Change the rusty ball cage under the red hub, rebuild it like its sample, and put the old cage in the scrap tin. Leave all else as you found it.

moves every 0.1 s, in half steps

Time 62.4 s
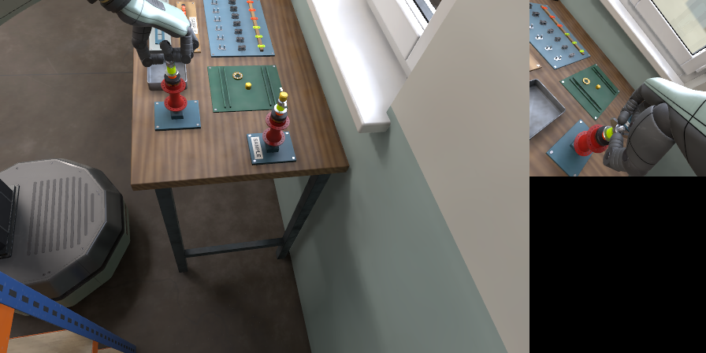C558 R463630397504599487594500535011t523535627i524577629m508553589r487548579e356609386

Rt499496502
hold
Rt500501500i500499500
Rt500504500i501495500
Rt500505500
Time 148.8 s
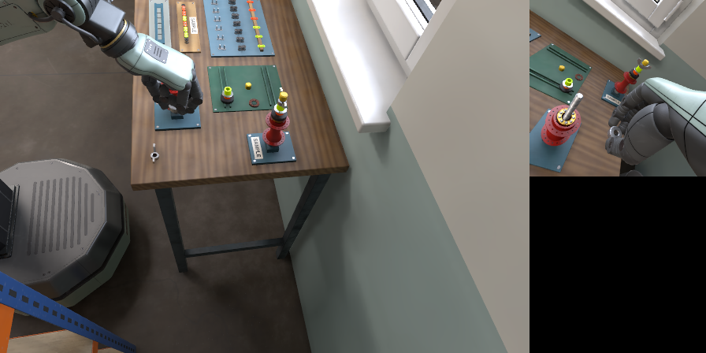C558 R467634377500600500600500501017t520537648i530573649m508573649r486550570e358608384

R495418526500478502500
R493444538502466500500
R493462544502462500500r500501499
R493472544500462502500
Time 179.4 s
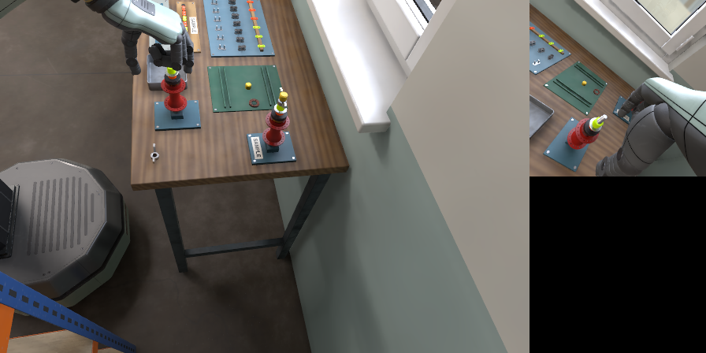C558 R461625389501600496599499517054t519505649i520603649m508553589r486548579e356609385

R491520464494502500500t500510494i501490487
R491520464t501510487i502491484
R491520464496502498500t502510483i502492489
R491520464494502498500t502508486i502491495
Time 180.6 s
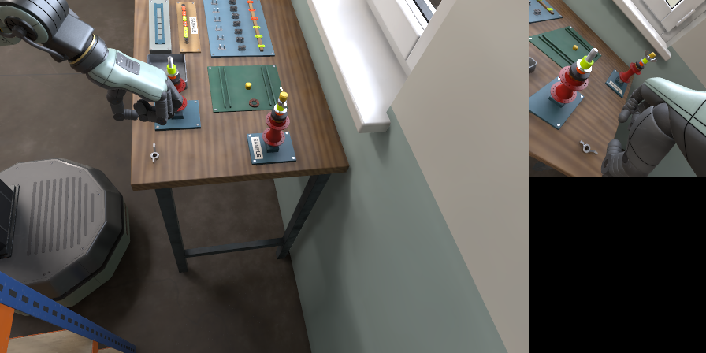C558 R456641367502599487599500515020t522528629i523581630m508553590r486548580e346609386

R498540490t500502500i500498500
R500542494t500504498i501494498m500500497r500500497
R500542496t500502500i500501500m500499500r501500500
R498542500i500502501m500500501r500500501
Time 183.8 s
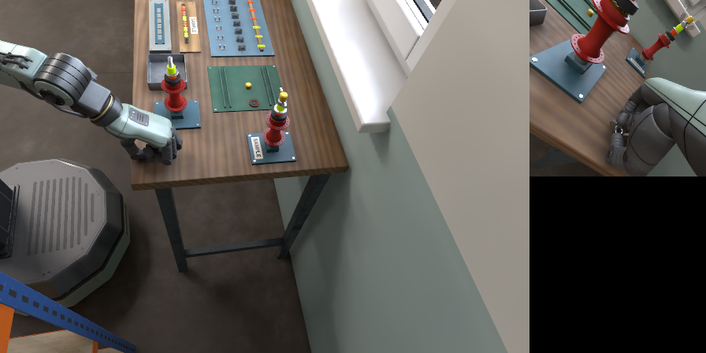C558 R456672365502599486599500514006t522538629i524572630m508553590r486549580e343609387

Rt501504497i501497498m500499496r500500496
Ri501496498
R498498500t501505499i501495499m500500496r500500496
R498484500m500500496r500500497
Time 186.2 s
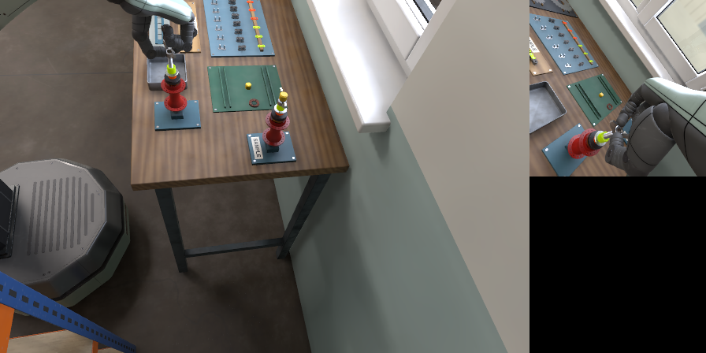C558 R464624397507599488587500550004t522539629i524571631m508554579r486551570e361608385

R500506500498500498500m500499502r500499502
R500512500
R500516500498500498500
R500516500
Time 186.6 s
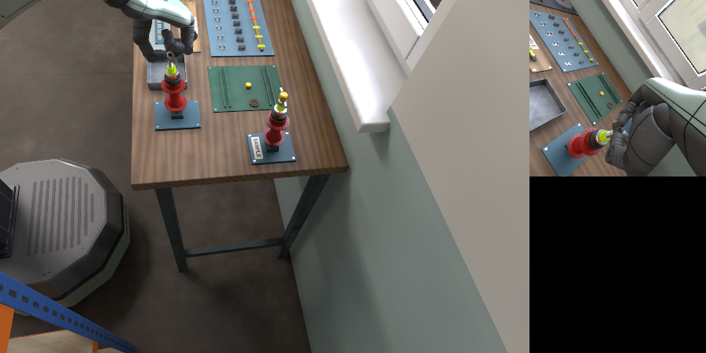C558 R464627397508599487587500550004t522539628i524570631m508553580r486550571e360608385

hold
Rt501503499m500500501
Rt501504499i501497498m500501500
Ri501496498m500501499r500501499
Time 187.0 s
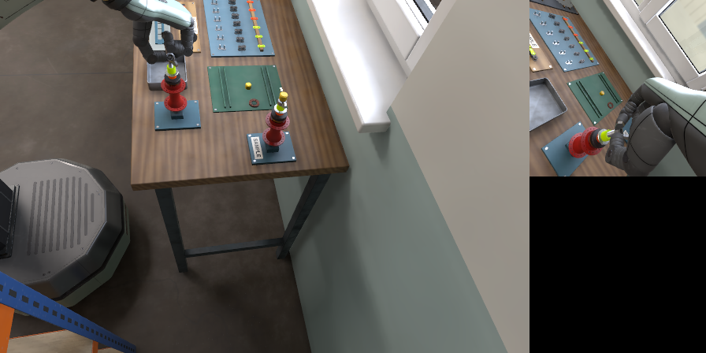C558 R464627397508599487587500550004t522539628i524570630m508553580r486550571e359608385

R502504500t501505499i501495498m500501497r500501498
R502510502t501506498r500501497
R500516502i501495498m500500497r500501498
R500520500
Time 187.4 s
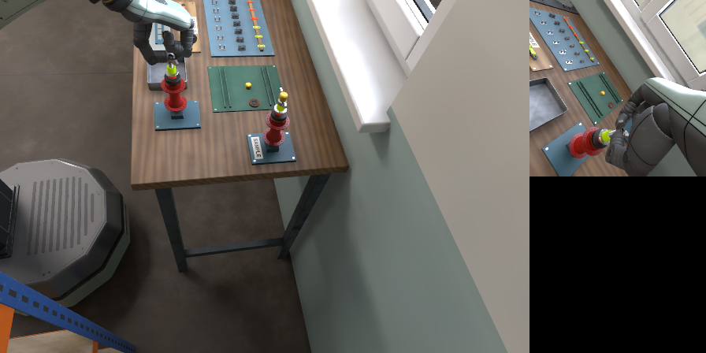C558 R464628398508599487587499550003t522539628i525569630m508554577r486551568e358608385

R502520498
R504514498
hold
hold
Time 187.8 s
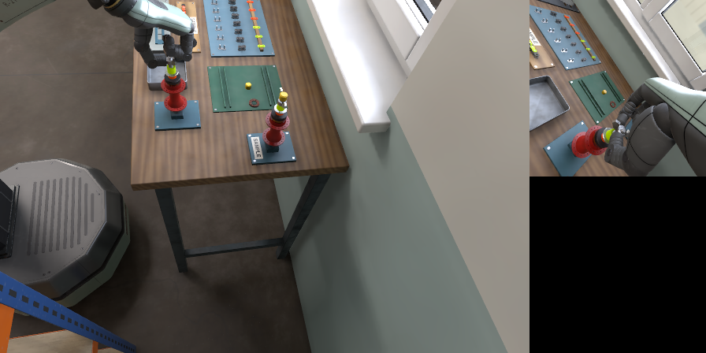C558 R464631398508599487587500550003t523539628i525568630m508554576r486552568e357608385

R502506500
R502512500
R502510500
hold
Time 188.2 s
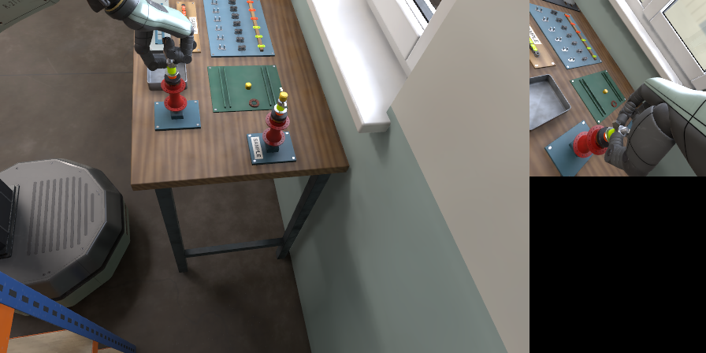C558 R464632398508599487587500550003t523539629i525568630m508554576r486552568e357608385

hold
R506500494510512498500t500503499i500498499
R508498492520524494500t500499500i500499500
R504498490522528492500i500501500
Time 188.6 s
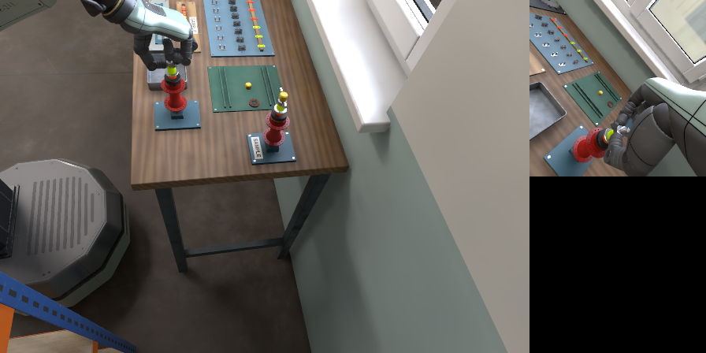C558 R465632398510599495591493540005t524537629i525569630m508554576r486552568e354609385

R500500490520528494500i500501500
R498500492516522496500t499500499i500501499
R496500494510512496500t499499499
R494500494506506498500t500494501i500504499m500500501r500500501
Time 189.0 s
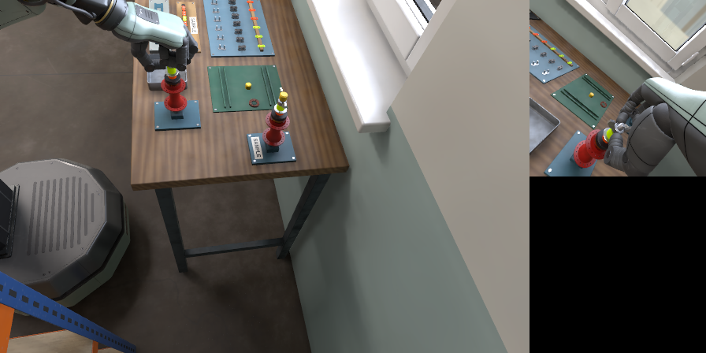C558 R464632397513599503596487526008t523536628i525572630m508554576r486552568e349609385

R492498494t500492501i499511500m500499506r500498505
R492498494t500490502i498515500m500500507r500499506
R494498494t499490501i497516500m500500507r500499507
R494496494t497490505i497510503m500500507r500499506
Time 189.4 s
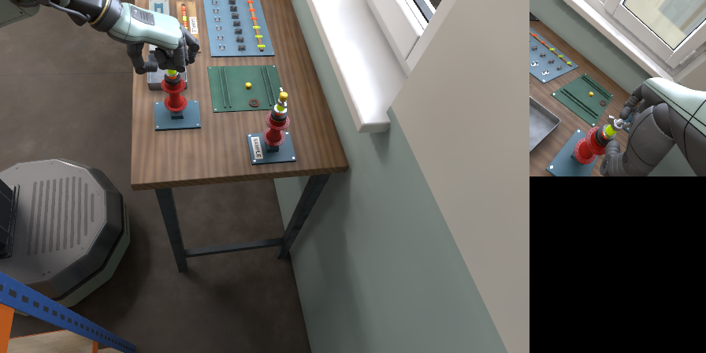C558 R463631395513599504596486526029t522523630i522590630m508553584r486550576e347609385

R494496496t495491511i497508509m500499506r500498505
R494496496t497491515i498507514r500499503
R492494492t500492512i499506512m500500502
R475492475t501497505
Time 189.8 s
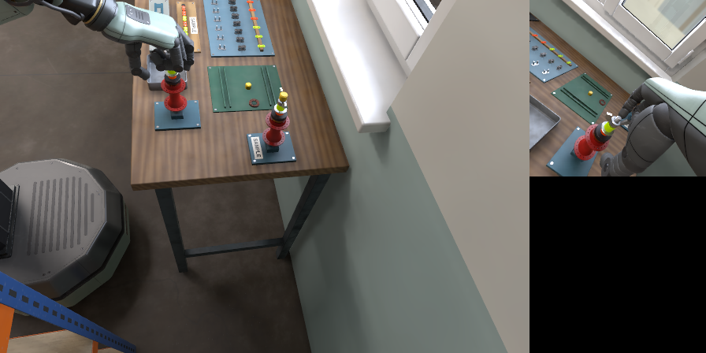C558 R461630394513599504596486526045t520512646i520599645m508552589r486549579e346609385

R455492465t500501500
R442492487
R438492519
R461492549t498499499
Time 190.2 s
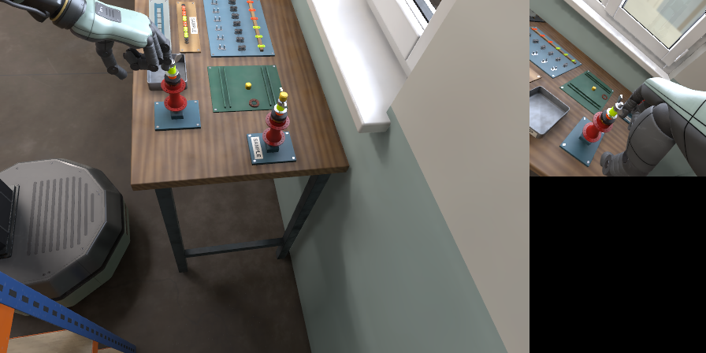C558 R449629392513599504596486525044t519514646i518601646m508552589r486549580e336608387

R493492564t499499500i501497500
R531494549t499499500
R556498521
R556500483500498500500i501502501
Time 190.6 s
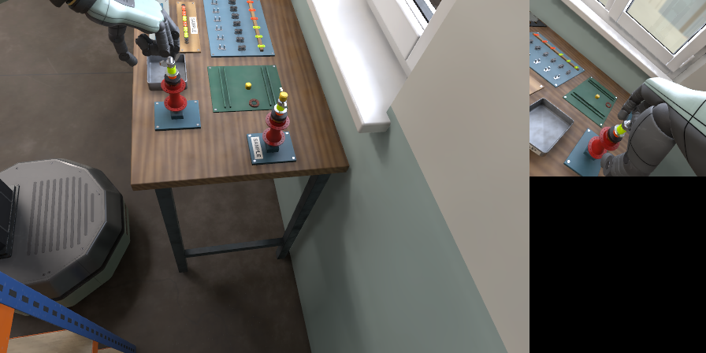C558 R456628400513599504596487526043t518513645i520597646m508552589r486549580e340609385

R537500451i501503501
R499500442i500503500
R463500451
R444500483
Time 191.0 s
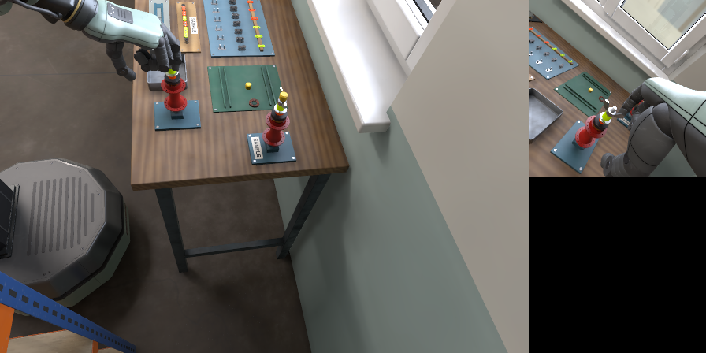C558 R454628390513599504596486526046t517513645i520603647m508552589r486549580e342609386

R442500519i499498500
R467500547
R497500560i500496500
R533500549i501496500
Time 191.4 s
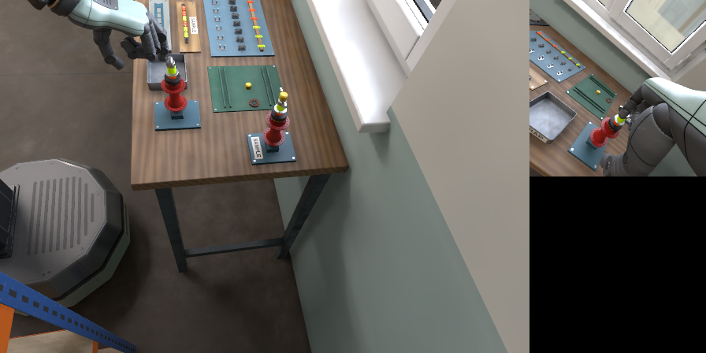C558 R449628399513599503596486525044t518513645i518598646m508552589r486549580e333608386

R559502525
R558502487i501501500
R541500453i501503500
R503498442i500503500
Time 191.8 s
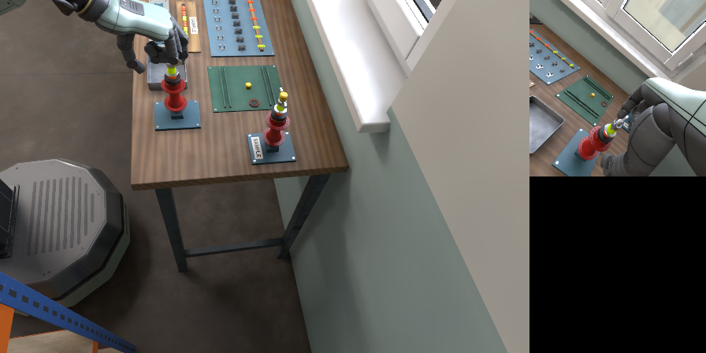C558 R459628394513599504596486526044t518513645i521598647m508552590r486549580e344609386

R467500449i499503500
R444500479
R440500515
R463500545i500497500
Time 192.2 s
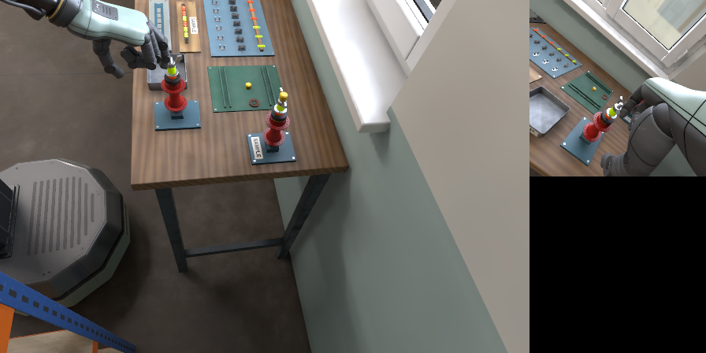C558 R448628392513599504596486525046t517513645i518603646m508552589r486549580e335608387

R495500560i500496500
R531500549i501496500
R557502527
R558502489i501501501
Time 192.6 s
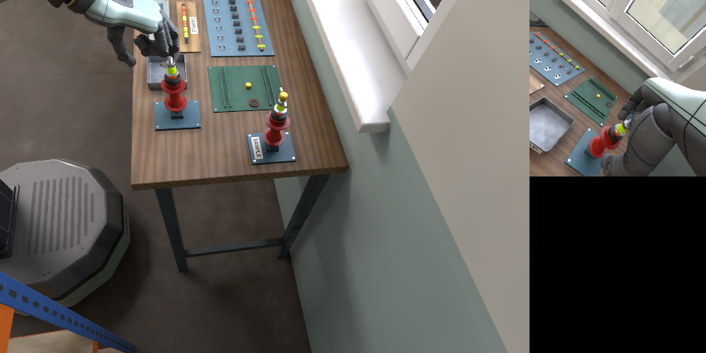C558 R455628400513599503596486526043t518513645i520596646m508552590r486549580e339608385

R543500455i501503501
R507500442
R469500447i499503500
R445500477
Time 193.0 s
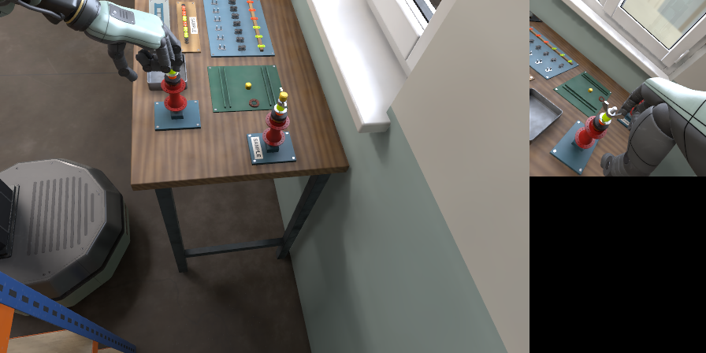C558 R455628390513599504596486526046t517513645i520602647m508552590r486549580e342609386

R440500511
R461500543i500497499
R491500560i501496499
R529500551i501496499
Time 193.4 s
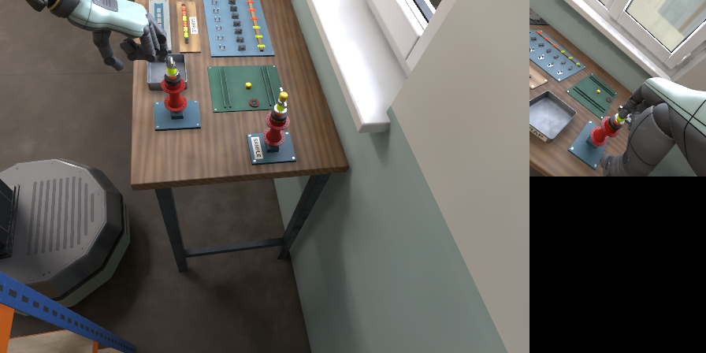C558 R448628398513599503596486525044t518513645i519598646m508552590r486549580e333608386

R555502531
R556502493i501501501
R543500461i501503501
R517498454
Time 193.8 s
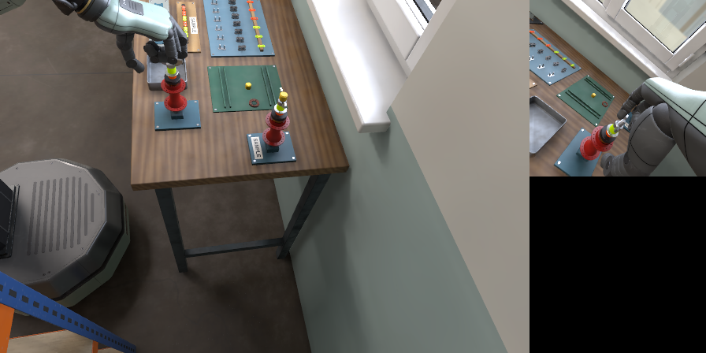C558 R459628396513599504596487526044t518513645i521598647m508552590r486549580e344609386

R495498462i499503500
R483500474
R484500484
R490500492
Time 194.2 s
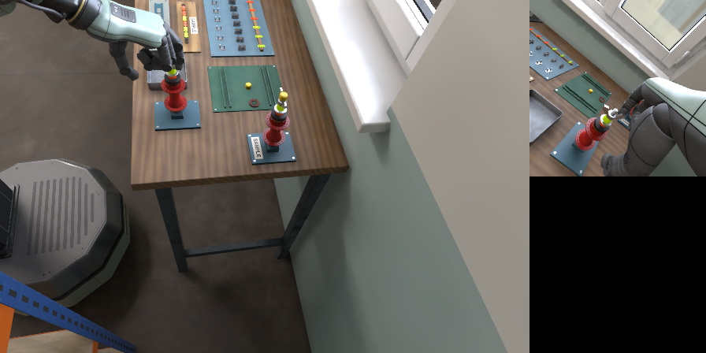C558 R456628391513599504596486526046t517513645i520604647m508552590r486549580e342609386

Ri498496500
Ri498495500
Ri499494500
Ri499493500
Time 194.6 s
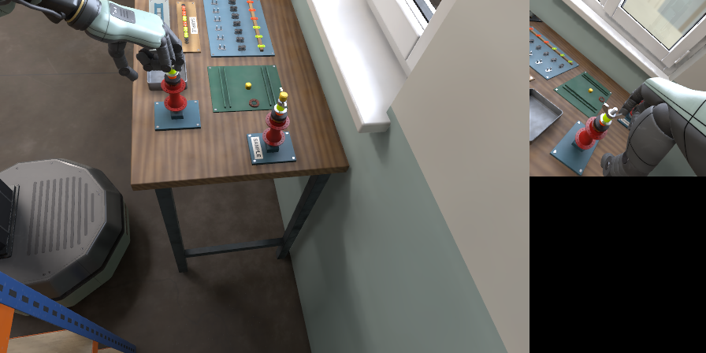C558 R456628391513599504596486526046t517513645i519603647m508552590r486549580e342609386

Ri500493500
Ri500492500
hold
R500500500t502501498i501496500
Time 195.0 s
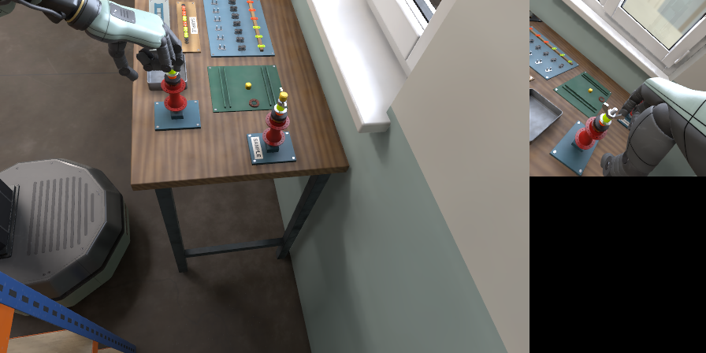C558 R456628391513599504596486526045t518513645i519601647m508552590r486549580e342609386

R504498506t502505492i500498500
R508490510t503508486i500499500
R506472506t503510486
R506452504t502510491
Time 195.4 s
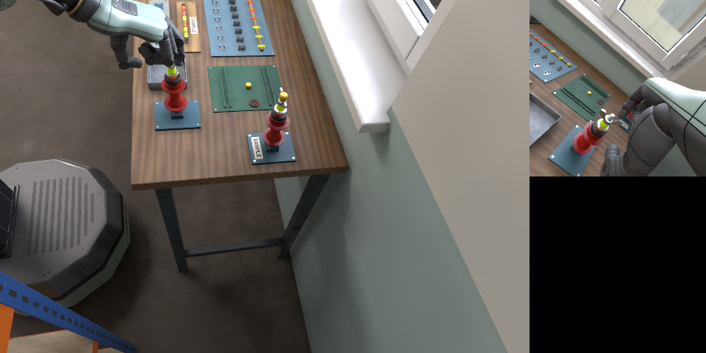C558 R457624392513599504596486526034t522523630i519600647m508552590r486549580e345609386

R512432510t501510497
R530436521500502502500t500509499
R561474539500504504500t500505500
R583512552498504506500t500501500
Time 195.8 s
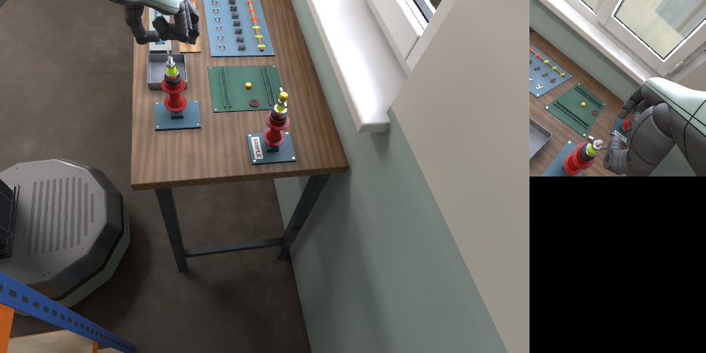C558 R467615398511599503596488524025t522533629i519600647m508552590r486549580e358608385

R589528558498504506500
R587530558500504504500
R585530558500504502500t500498501
R585530558500504502500t499494503i501490499m500500499r500500499
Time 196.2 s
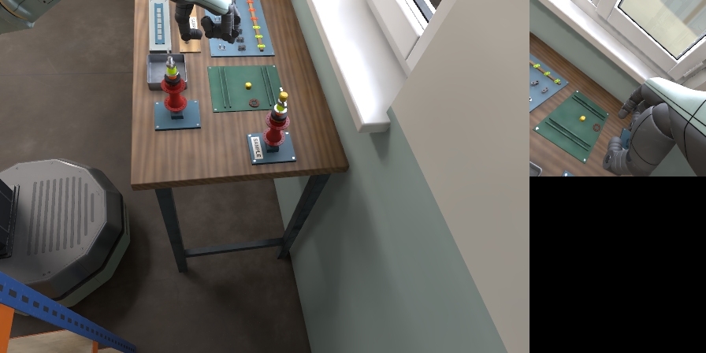C558 R486621411507600502598493521026t522531629i519600647m508552589r486549580e375605388

R587532556500504504500t499489503i500499499m500500501r500500501
R585536554498504504500t500494498i500498493m500500501r500500501
R579548552t501502497i501498488
R565566545500502500500t501508498i503493486
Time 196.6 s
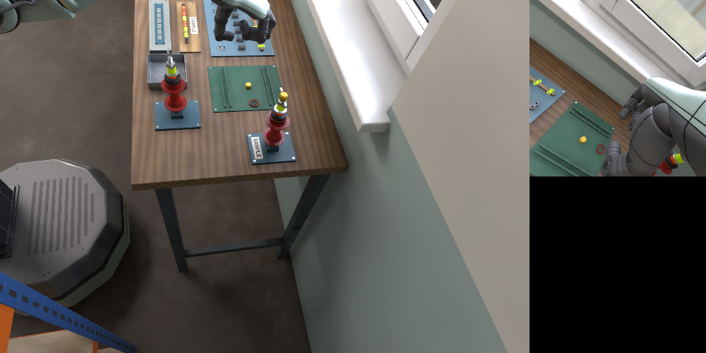C558 R503631423503600501598497519028t522526629i521592637m508552590r486549580e390599394

R545586529500502500500t500508500i502492491m500500499
R526600517t500505500i502491496
R510608506i501490499
R500600500502502498500i501495500
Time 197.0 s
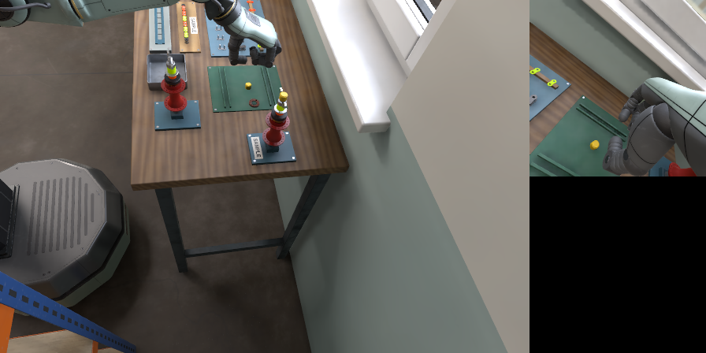C558 R508652427502600500598498518015t522533629i523581630m508552589r486549580e395597396

R496580498t500499500i500496500
R498552498t500501500
R498526498t500501499i500497499r500500499
Rt501512495i502487494m500500497r500500497
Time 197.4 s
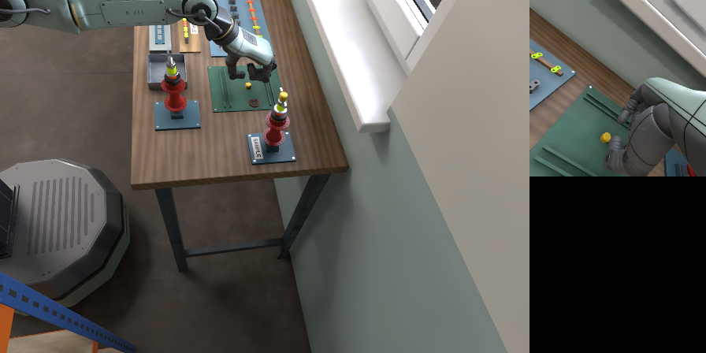C558 R508661427503600501598497517012t522534628i523577630m508552589r486549580e394597396

Rt500501500i500501500m500500501r500500499
Ri499504502m500500501r500500501
R500504500
R500514500
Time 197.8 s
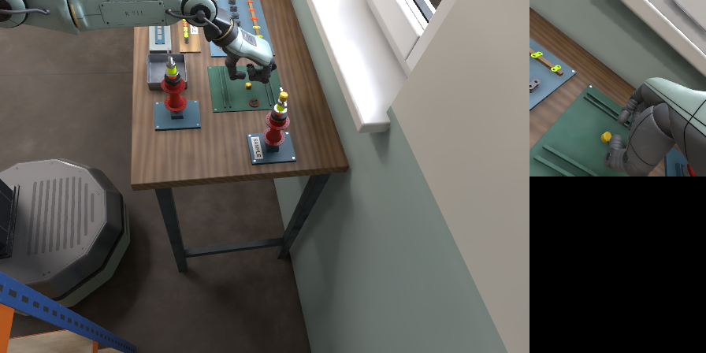C558 R508662426503600501598497517012t522535629i523578630m508552589r486549580e394597396

R500526500
R500538502
R500540502
R500530500
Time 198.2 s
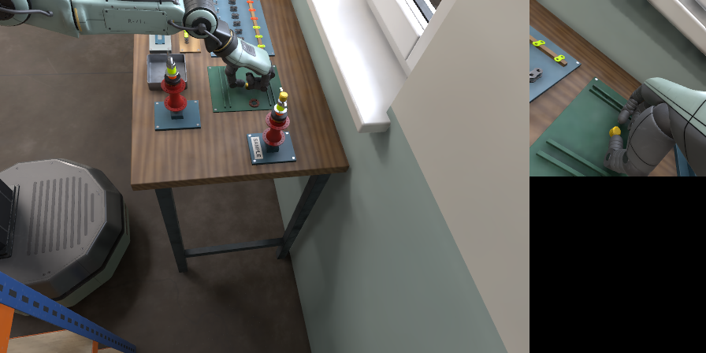C558 R508670427503600501598497517012t522534629i523578631m508552589r486549580e395596397

R500518500
hold
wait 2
Rt500501500i500499500
Rt500504500i500495500
